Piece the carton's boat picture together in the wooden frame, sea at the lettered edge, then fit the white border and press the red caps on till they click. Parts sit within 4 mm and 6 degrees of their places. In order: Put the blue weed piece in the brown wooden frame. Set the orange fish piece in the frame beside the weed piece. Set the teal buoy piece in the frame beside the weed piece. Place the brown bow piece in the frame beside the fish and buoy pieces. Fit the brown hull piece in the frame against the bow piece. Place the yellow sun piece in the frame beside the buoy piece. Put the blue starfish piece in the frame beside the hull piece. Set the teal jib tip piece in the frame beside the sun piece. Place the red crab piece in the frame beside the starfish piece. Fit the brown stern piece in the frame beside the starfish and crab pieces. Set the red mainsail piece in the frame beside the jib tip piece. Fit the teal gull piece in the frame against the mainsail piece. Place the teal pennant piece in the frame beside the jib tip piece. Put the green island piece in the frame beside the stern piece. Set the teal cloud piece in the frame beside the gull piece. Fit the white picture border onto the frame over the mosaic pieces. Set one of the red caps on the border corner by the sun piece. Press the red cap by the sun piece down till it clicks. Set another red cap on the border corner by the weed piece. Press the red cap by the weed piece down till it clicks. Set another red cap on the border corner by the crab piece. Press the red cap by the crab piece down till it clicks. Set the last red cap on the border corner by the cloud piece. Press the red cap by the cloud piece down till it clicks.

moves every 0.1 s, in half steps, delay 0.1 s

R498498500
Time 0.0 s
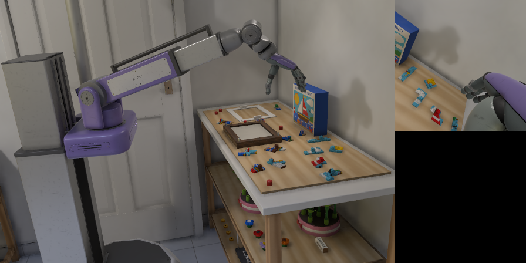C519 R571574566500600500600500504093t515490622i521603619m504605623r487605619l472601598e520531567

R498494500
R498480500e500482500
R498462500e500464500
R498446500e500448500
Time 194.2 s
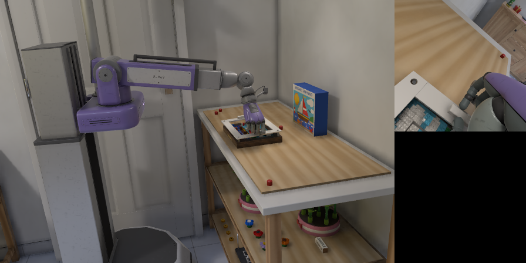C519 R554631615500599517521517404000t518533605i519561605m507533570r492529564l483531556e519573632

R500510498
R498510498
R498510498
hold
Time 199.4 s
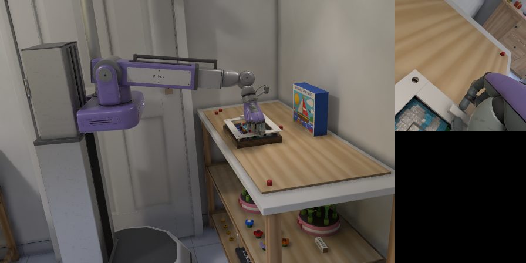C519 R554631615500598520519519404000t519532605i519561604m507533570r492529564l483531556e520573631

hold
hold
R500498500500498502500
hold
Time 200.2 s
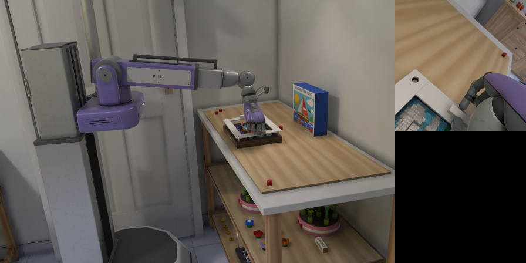C519 R554631615498598520521520404000t519532605i519561604m507533570r492529564l483531556e520573631

R498498500498500502500
R498498500496498502500
R498502500
R498508498
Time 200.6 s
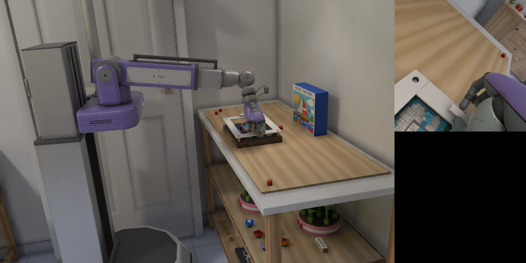C519 R554631615497598518522518404000t519533604i519561604m507533570r492529564l483531556e520573632

R500510498
R500508498
R498506500
hold
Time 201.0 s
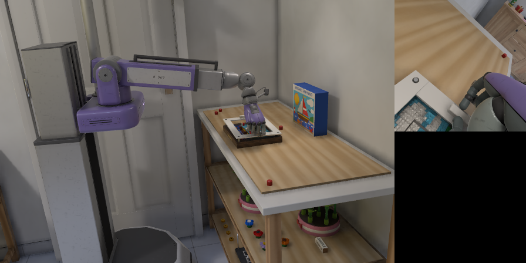C519 R554633615497598518522518404000t519533604i519561604m507533570r492529564l483531556e520575632

hold
hold
R498490498
R498482498
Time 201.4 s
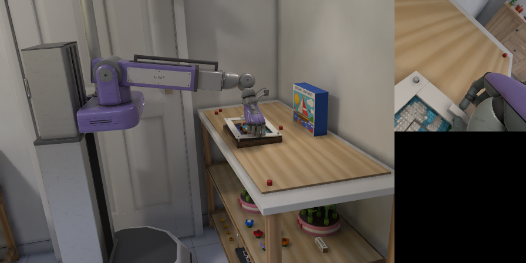C519 R554633615497598518522518404000t519533604i519561604m507533570r492529564l483531556e521574632

R498476498
R498476500
hold
hold
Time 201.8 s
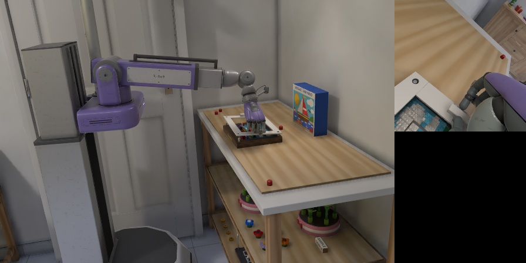C519 R554630615497598518522518404000t519533604i519561605m507533570r492529564l483531556e520572632

hold
hold
R500500498498500498500
R500502498496500496500
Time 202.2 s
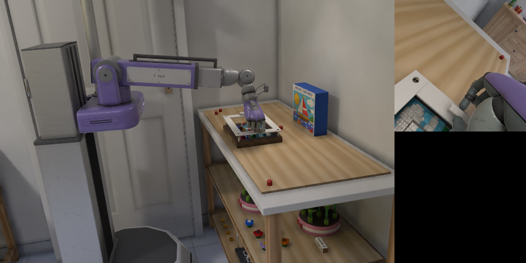C519 R554629615497598518522518404000t519533604i519561605m507533570r492529564l483531556e520572632

R500504498497500494500
R498504500497498494500
R498502500496498496500
R498502500t498506495i501491495
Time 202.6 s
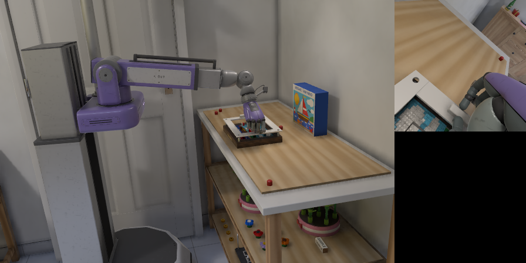C519 R554630615500599515523514404000t519533604i519561605m507533570r492529564l483531556e519573633

R500500498498500498500
R500498498500500498500
hold
hold
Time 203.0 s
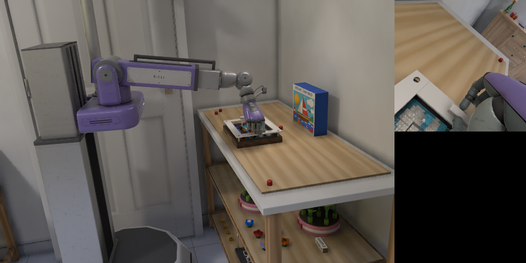C519 R554631615502599513524512404000t519533604i518561605m507533570r492529564l483531556e518574633

hold
R498498498502498500500
R498500498504498500500
R500500498506496501500
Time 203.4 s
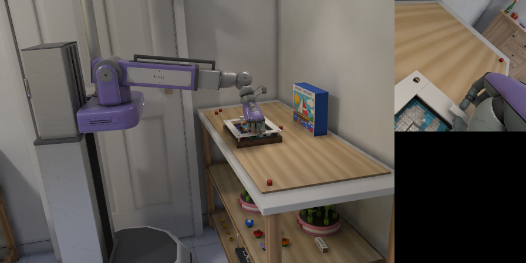C519 R554631615502599513524513404000t519533604i518561605m507533570r492529564l483531556e518574633

hold
hold
hold
hold
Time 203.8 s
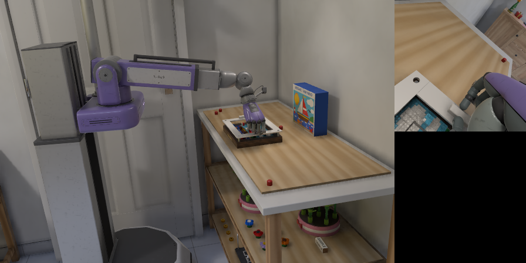C519 R554631615501599515526515404000t518533604i518561605m507533570r492529564l483531556e518573632

R498500500
R498504500
R498508500
R498510498
R500508498
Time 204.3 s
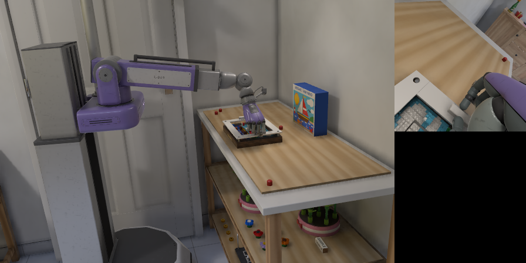C519 R554633615501599515526515404000t519533604i518561605m507533570r492529564l483531556e518575632

R500504498
hold
hold
hold
R498502500498502498500t497506496
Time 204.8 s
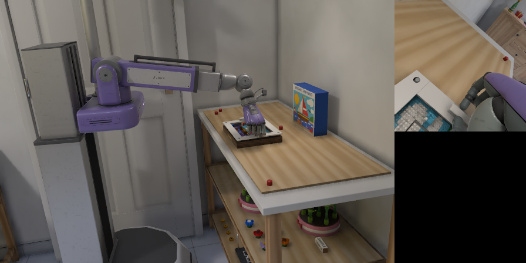C519 R554633615501599515526515404000t518533604i518561605m507533570r492529564l483531556e518576632

R496506500
R496508500
R498506500500500500500
R498504500
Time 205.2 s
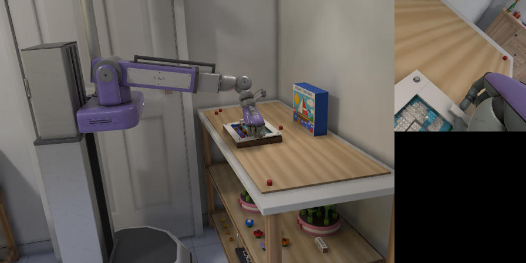C519 R554635615503599514525513404000t518533605i518561605m507533570r492529564l483531556e517577633

R498502500
hold
hold
R498498500
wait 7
Rt499504497i502493497r500500499
R498500498500500500500t500501499i501498499
R500502498t500499500i500501500r499500500l499500500
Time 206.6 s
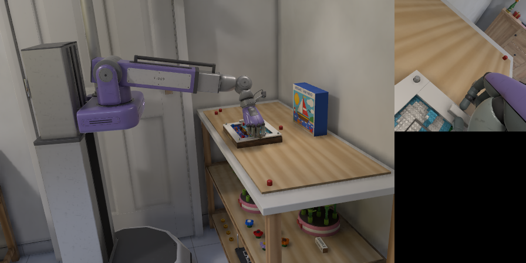C519 R554635615502599514525513404000t518533605i519561605m507533570r493529564l483531556e517577633

Rr499500500l499500500
R498502500t499498500i499501500r500500499l501500500
Rr501500500l501500500
Rt500497501i500502500
Rt499496501i500502500
hold
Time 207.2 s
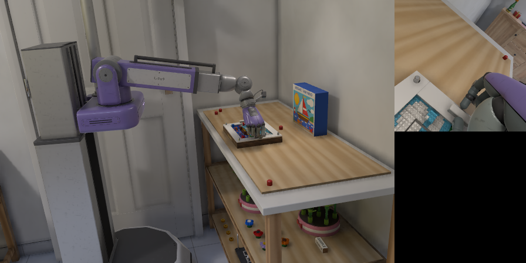C519 R554635615502599514525513404002t518531603i518565605m507533570r493529564l483531556e518577633

Rt499496501
Rt499496502
hold
hold
Rt499498501
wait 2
R500492500
R498478500t499498501
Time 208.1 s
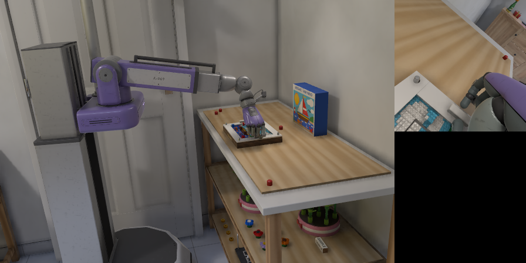C519 R554635615502599514525513404005t518529604i518565605m507533570r493529564l483531556e518577633

R498458500t499500501m500500503r499500502l500500502
R498442498t500502500m500502508r499501505l500500504
R500448498m500502509r499501505l499500507
R500462498l500500510
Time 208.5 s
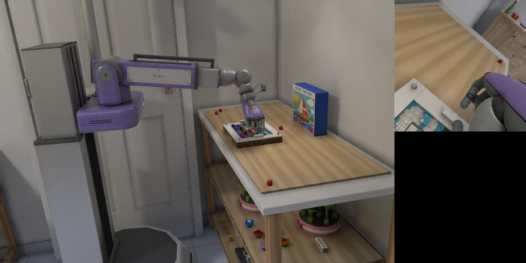C519 R554626615502599514525513404005t517529605i518565605m507534577r492529569l483531560e517569633

R500482500m500501504r500500506l500500505
Rm500501503r500500506
Rt500501500m500501503l500501502
Rm500501503r499502504l500501505
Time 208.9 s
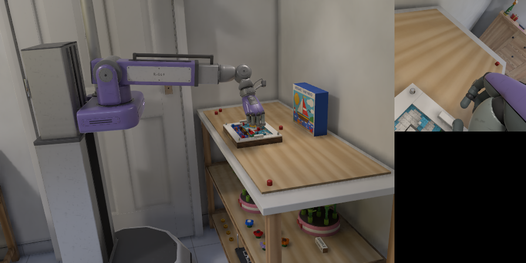C519 R554623615502599514525513404005t517530604i518565605m507535581r492530576l482531566e517568633

Rm499501503l500501505
Rt500499501i499501502
Rt501494506i498509510
Rt503479515i497523515m500500502
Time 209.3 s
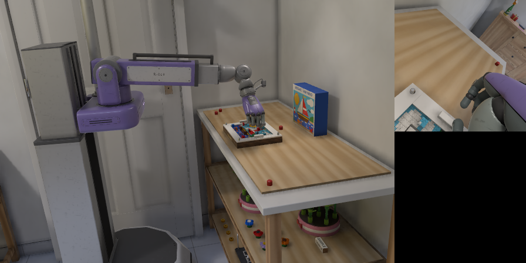C519 R554624615502599514525513404006t517530605i518566607m506536584r491532579l482532570e517568633

Rt500469516i498531511
Rt498472510i500525503m500501503
Rt497480503i501513499
Rt498489500i501507498
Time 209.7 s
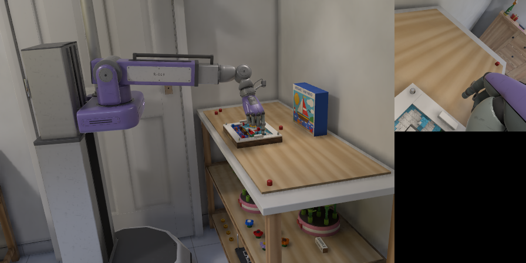C519 R554624615502599514525513404054t517498622i515598620m506536586r491532579l482532570e517568633

Ri500504499
Rt499498500
R504498504498496500500t499503500i500498501
R511496515498488500500t499508500i499494502
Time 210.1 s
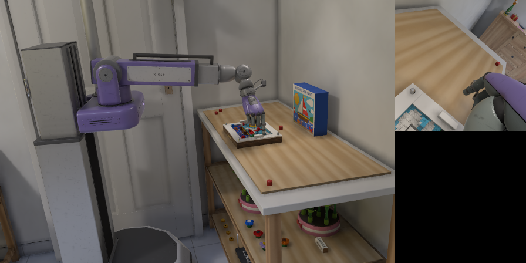C519 R554624615502599514525513404065t516490622i516604618m506537587r491532579l482532570e517568633

R529494539496474500500t500510500i500491503
R548494565494458499500t500510500i500490503
R566496589492442499500t500510500i500490502
R575498603492432497500t500511500i500490502
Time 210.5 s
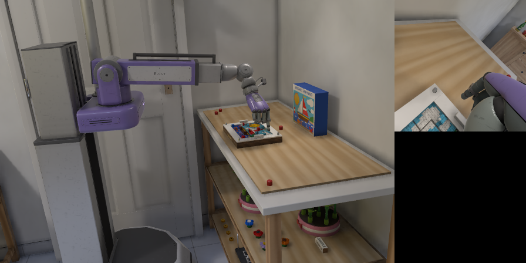C519 R561623624500599510544510411048t515502622i516593622m506537587r491532579l482532570e520568638

R578500608492428497500t500509500i500489501
R578500610492428495500t500507500i500490501
R575510603493432493500t500505500
R569526597495436493500t500505500i500496500
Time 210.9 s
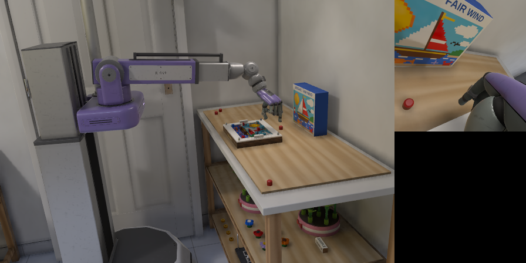C519 R578624647498600502584503445029t515514622i516579623m506537587r491532579l482532570e530570653

R552538571497452494500t499505500i499500500
R529538539498472496500t500500499
R509530515t500500499i499500500
Rt500501500i500501500
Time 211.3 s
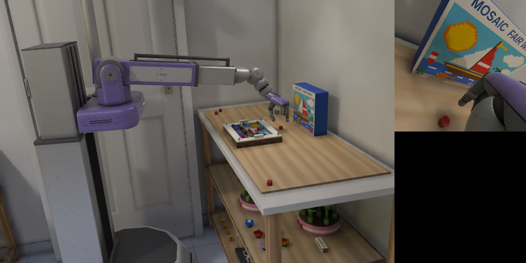C519 R586631657500600500594500466026t515517622i515579623m506537587r491532579l482532570e534576658

Rt500502500
Rt500502500
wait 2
Rt500502500i500501500m500499499r500500499
Rt500507499i500496500m500498497r500499496l501500498
Rt500499500i500504500m500499500r500500499l500500501
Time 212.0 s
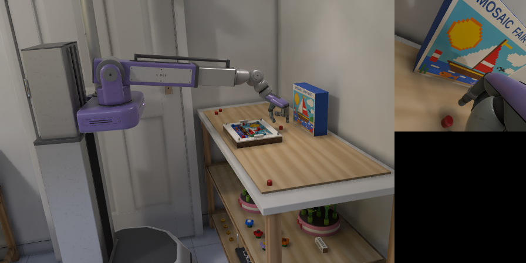C519 R586631657500600500594500466024t515519622i515580623m506537587r491532579l482532570e534577658

Rt500498500i500502499m500500501
Ri500501500m500501501
Ri500497500
Rt500502500i500496500
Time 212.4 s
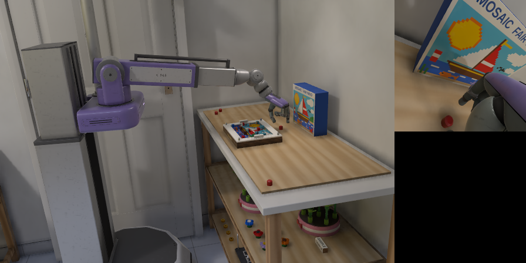C519 R586631657500600500594500466024t515519622i515580623m506536587r491532578l482532570e534577658

R500506498t500500501i500502500
R500522498t500499500i499500500
R500532498t500501500i500497500
R498528500t501507498i501490499m500499498r500499498l501500499
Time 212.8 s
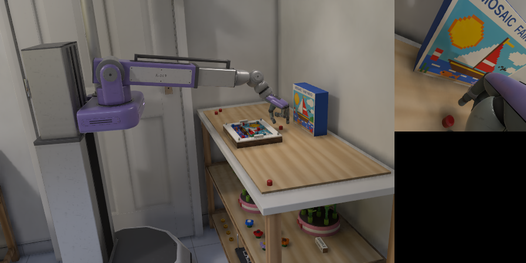C519 R586634657500600500594500466023t515519622i515579623m506536587r491532578l482532570e534580658

R498518500t501513497i501486498m500498496r500499496l502499496
R498510498t500497500i500501500m500500501r500499500l500501501
Ri499506501m500501502r500500501l500501502
R498498498t499492502
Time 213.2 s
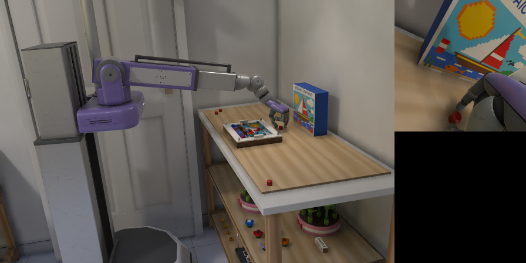C519 R586638657500600500594500466014t516524621i516571623m506535585r491531577l482532569e534583658

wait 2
Ri500501500
hold
Rt500502500i500496500
Rt500506500i500488499
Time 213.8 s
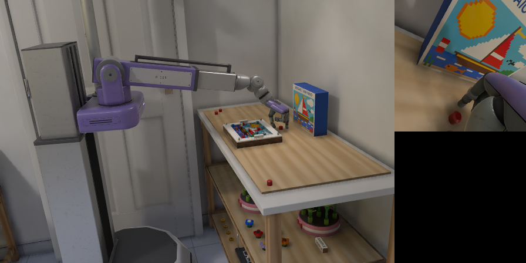C519 R586638657500600500594500466021t515519622i515575623m506536587r491531578l482532570e534583658

Ri500488499
Rt500505500
Rt500504500
Rt500505500
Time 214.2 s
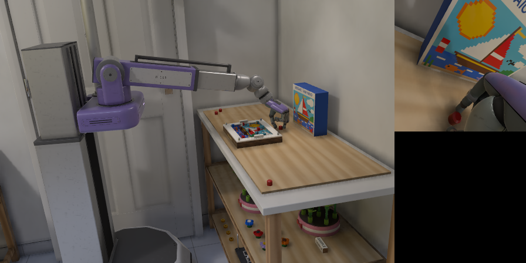C519 R586638657500600500594500466010t515525622i515564622m506536587r491531578l482532570e534583658

Rt500505500i500499500
Rt500505500
Rt500506500i500498500
Rt500506499i501496499
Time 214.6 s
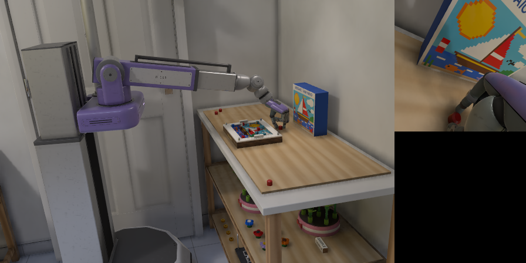C519 R586638657500600500594500466003t515532622i516563622m506536587r491531578l482532570e534583658

Rt500501499i500499500
Rt500505498i500495499m500499499r500500498l501500500
Rt501506498i501493499m500498496r500499496l501499497
Rl501499496
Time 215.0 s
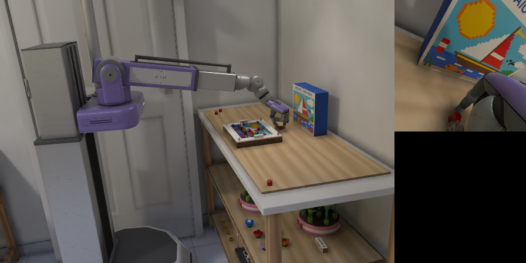C519 R586638657500600500594500466001t515533622i516562622m506536586r491531578l482532570e534583658

Rm500498496r500499496l501499496
Rm500498496r500499496l501500496
Rt500506498m501499496r500499496l501500497
Rm501499496r500499496l501500497
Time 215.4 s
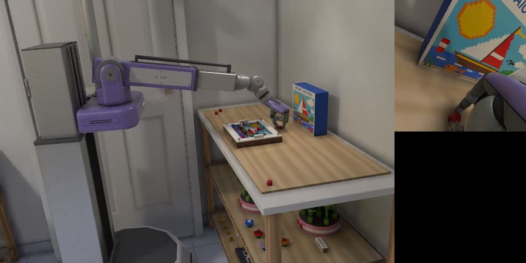C519 R586638657500600500594500466000t515532622i516561622m506533580r491530572l483531563e534583658

R498494498m500500497r500499496
R498484498
R496468502m500500498r500500497
R489442507
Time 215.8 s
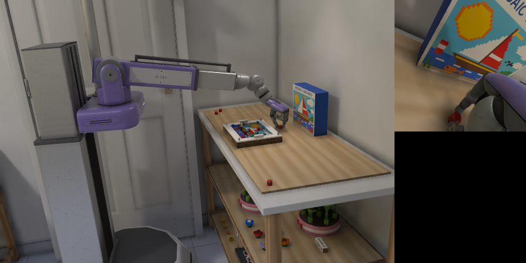C519 R586636657500600500594500466000t515532622i516561622m507533577r492529570l483531561e534582658

R472428517
R444434539
R423456555
R416482560
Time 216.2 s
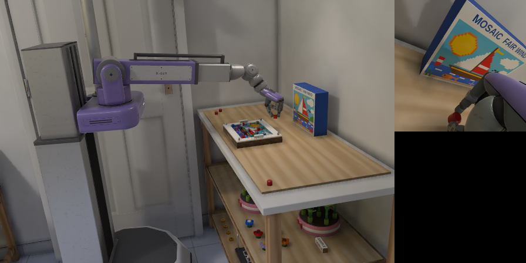C519 R577624664500600500594500466000t515532622i516561622m507533576r492529569l483531561e525570664

R429502552
R453514532500498500500
R476518516
hold
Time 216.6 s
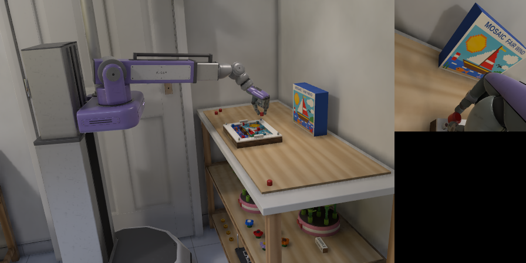C519 R566625672501600500594499466000t515532622i516561622m507533576r492529569l483531561e515572669

hold
hold
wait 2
R498502498502502500500
R496506496
